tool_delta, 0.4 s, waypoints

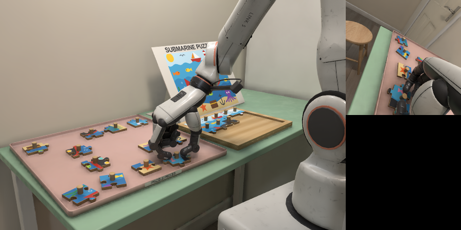R 6 364 777, -1 100 -1, -93 -1 -36, 10, tips 25 44 154, 25 89 156, 9 62 106, -14 57 94, -31 55 84. Base. Camera 374, 0 30 95, 100 1 0

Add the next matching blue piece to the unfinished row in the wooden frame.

R500500500500500500491t500506500i501491500m500500499l500500500 B500500500
